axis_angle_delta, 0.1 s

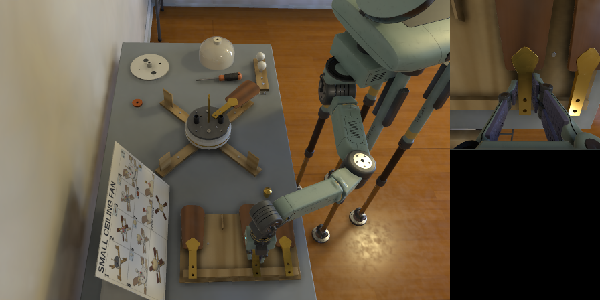R 722 399 817, 0 1 -100, -94 34 0, 23. Base. Camera 1072 823 2042, -27 -54 -79, -92 39 5

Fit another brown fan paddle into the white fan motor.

position: 0.0 0.0 0.2; rotation: 0.17 -0.96 0.24 0.1; gripper: 1.1
base: 0.0 0.0 0.0
